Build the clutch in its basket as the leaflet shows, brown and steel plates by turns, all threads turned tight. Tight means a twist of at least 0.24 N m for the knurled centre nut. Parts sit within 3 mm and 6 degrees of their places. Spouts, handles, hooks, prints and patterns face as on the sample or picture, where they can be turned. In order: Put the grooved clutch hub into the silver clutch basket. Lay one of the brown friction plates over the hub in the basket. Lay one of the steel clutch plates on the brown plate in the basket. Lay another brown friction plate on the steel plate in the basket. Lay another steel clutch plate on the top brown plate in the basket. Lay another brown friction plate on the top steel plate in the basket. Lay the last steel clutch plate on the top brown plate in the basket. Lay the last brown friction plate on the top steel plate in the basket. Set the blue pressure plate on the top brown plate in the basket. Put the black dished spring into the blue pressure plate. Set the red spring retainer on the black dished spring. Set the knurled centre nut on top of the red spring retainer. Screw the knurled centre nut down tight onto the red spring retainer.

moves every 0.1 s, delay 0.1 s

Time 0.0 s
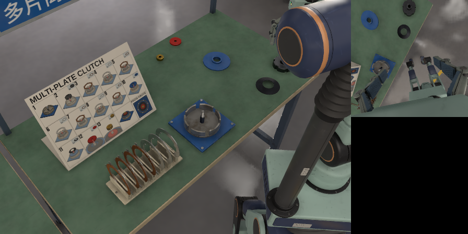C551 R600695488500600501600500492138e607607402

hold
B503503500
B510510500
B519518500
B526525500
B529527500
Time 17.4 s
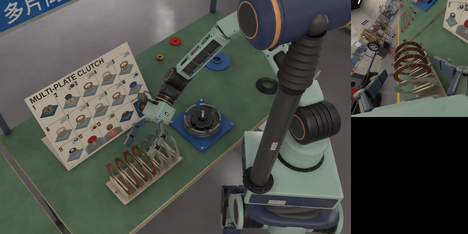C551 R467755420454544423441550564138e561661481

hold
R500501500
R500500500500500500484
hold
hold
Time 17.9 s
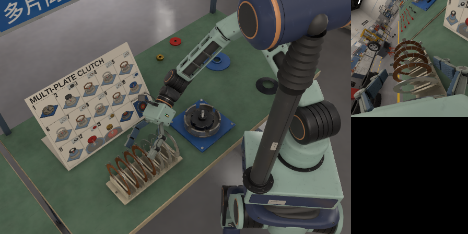C551 R468755420454544423441550564135e561662481

hold
hold
hold
hold
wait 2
R500490500
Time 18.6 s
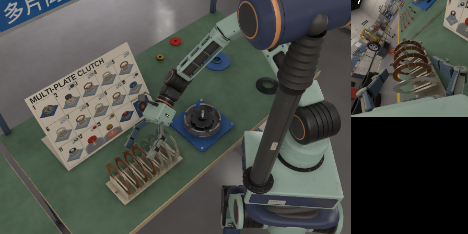C551 R468755420454544423441550564133e561662481

R500479500
R500467500e506473489
R500460500e509468486
R500456500e511467484
R501455500e512468482
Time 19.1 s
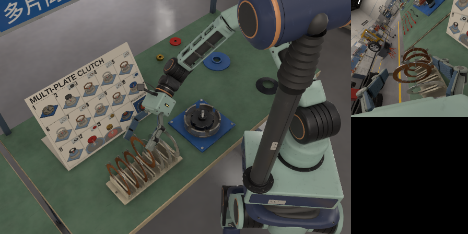C551 R468740420454544423442550564133e564651477

R503453502501499499500
R505454504504498498500
R510464509508497495500
R514475513511496493500
R518488515513495492500
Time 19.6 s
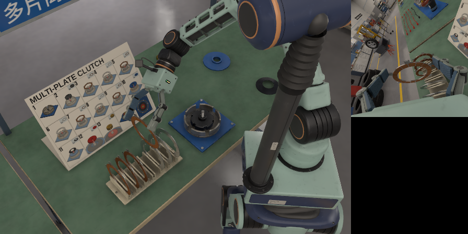C551 R471718423458554427442547567133e570631463

R520498517515495490500
R520506518515495490500
R520510518515495490500
R520513518516495490500
R520514518516495490500
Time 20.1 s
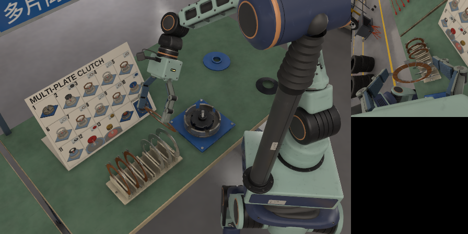C551 R482718432475577441444538574133e571621449

R520515518516495490500
R520517518516495490500
R521519518517495490500
R520520518516495490500
R520521519516495490500
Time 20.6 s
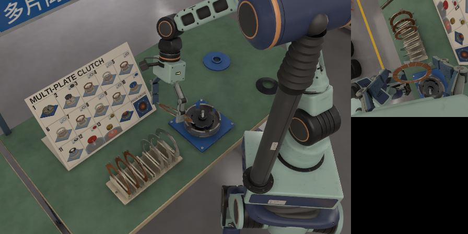C551 R493727442495594466443526578133e568618441

R520523519516495490500
R521525518516495490500
R521526517516495490500
R520528518516495490500
R520530518517495490500
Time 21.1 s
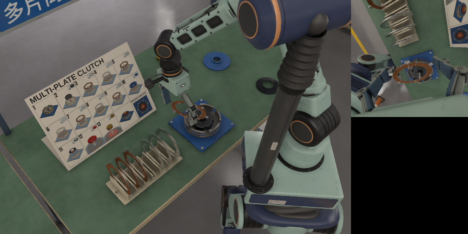C551 R504740452516599495440514578133e562619438

R521531518516495490500
R520531518516495490500
R520531518516495490500
R518531516515496491500
R514527512511497494500
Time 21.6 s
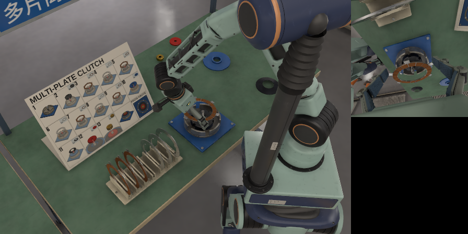C551 R515757462533591525434503575133e549625435

R509521507507498496500
R506513504
R502507501501499499500
R500503500
hold
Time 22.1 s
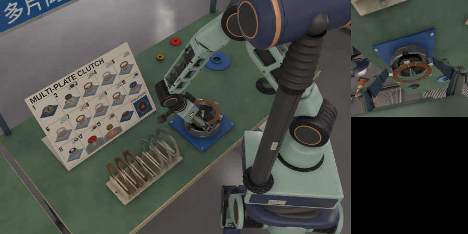C551 R518765464537587534432500573133e540631435

hold
hold
R500508499501500501500
R499516497501501501500
R499518497501501501500
R499516500
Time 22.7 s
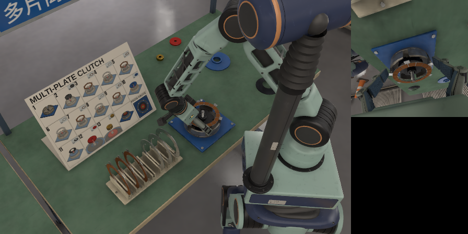C551 R518769464536587534433499574133e538633435

R501515500
R500514500
R500510500
R500506500500500500510
hold
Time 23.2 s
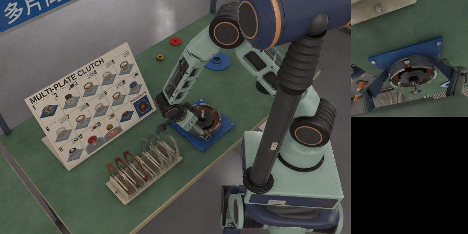C551 R518777464536587535433498574133e533638435

hold
R500500500
hold
hold
R498490498
R496480496499500500500
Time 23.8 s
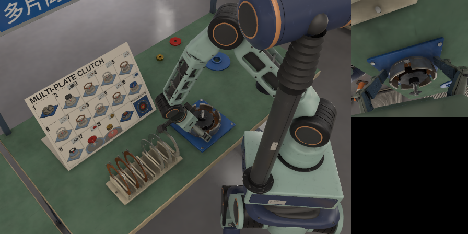C551 R518777464536587535433498574138e533638435

R495470494498500501500
R494466492496501502500
R494468491492502504500
R495476491488504506500
R495480491485505507500
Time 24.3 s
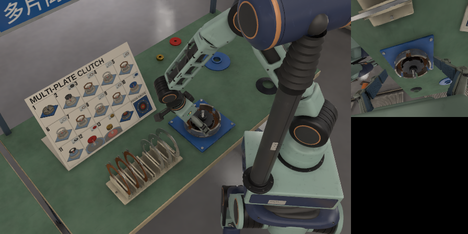C551 R515761460532591526434501575138e543628435

R495481490484505508460
R495483490484504509460
R496485490483505509460
R496487491483505509460
R496488491484505509460
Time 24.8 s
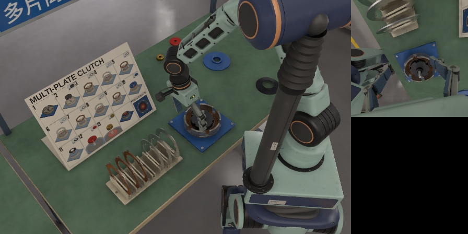C551 R512752454517598496440514578113e559621441

R496490491484505509460
R496492491483504509460
R496494491483504509460
R496496490483505509469e515506520
R496498490483505509500
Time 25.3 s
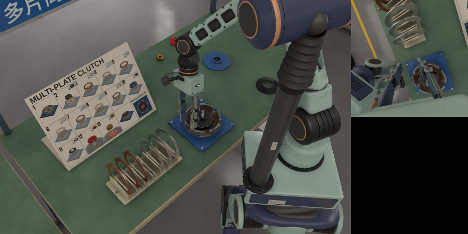C551 R510747450499594466442527577041e571622449

R496500491484505509500
R496502492484504509500
R497503491484504509500
R496505491484505508500
R496506489484505508500
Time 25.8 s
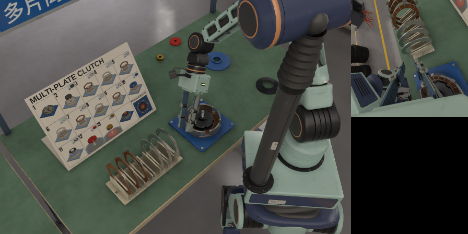C551 R508748445481579441443540572032e579629463

R495507489484504508500
R495507489485504508500
R496506490489503506500
R496505490493502504500
R497505492496501503500
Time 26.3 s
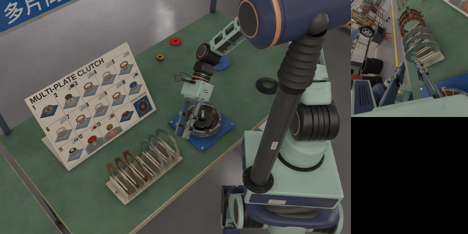C551 R506752439467558426442550564032e586644479

R498504495
R499502498500501500500
hold
R500500500
hold
R500501499
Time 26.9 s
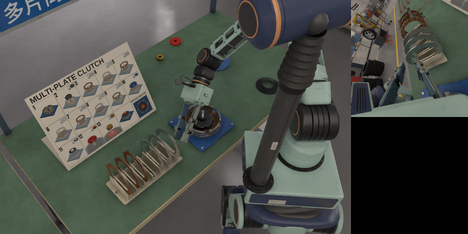C551 R505753437465556425442550564032e587648481

R498504495501500500500
R496507490503500499500
R495508488
R496508489
R498506493
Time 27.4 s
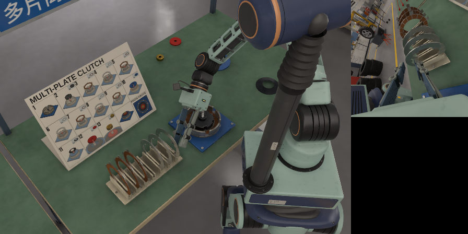C551 R503756433466558426442549565032e584648481

R499503496
R499501498
hold
hold
R500500500500500500478
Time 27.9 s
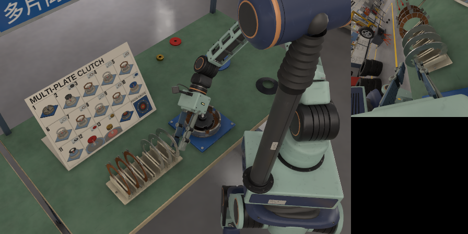C551 R503757431466558426442549565032e583649482

hold
hold
hold
hold
hold
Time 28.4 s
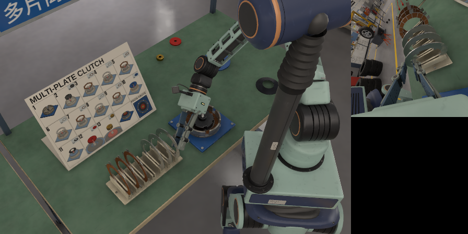C551 R503757431466558426442549565020e583649482

hold
hold
R500491500
R501480500
R502469501501499499500
R502464503502499497500
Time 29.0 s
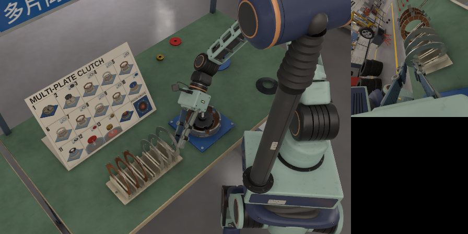C551 R503753431466558426442549565020e584646480

R505466506505499492500
R508471509508498489500
R509475511509497487500
R510478512509497486500
R510480512510498485500
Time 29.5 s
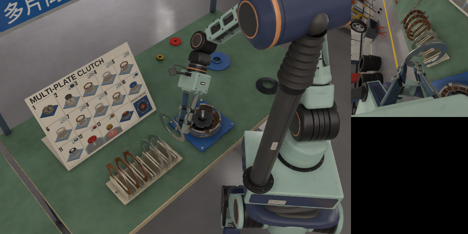C551 R506736435478571433448550570020e583627462

R510482512511498485500
R510485512510497485500
R510489513510497485500
R510494513510497485500
R510498512511498486500
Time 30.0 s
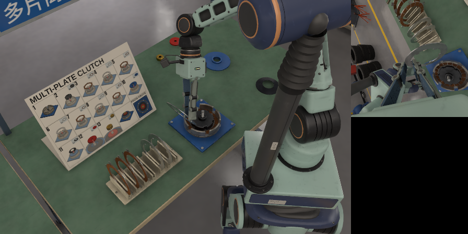C551 R512727442503585448460549577020e577619449

R510503513511498486500
R510506513511497486500
R510512513511497485500
R510516513511498485500
R510521512510498485500
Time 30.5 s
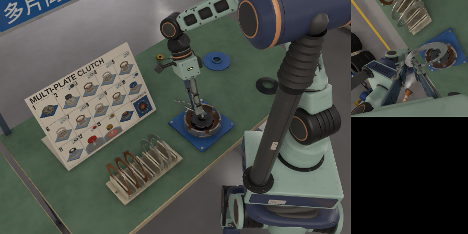C551 R517729449529589466469543585020e567621447

R510524512510497486500
R511528512511497486500
R511529513511497486500
R510529512511498486500
R508528511510498488500
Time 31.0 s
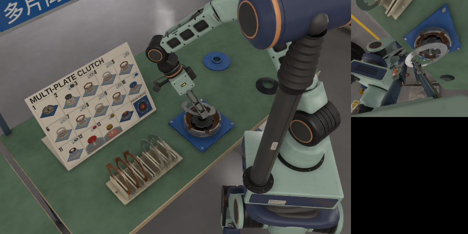C551 R523743455554582484476534591020e552631451

R506524508507498491500
R505519505504499494500
R502512503503499497500
R501507501
hold
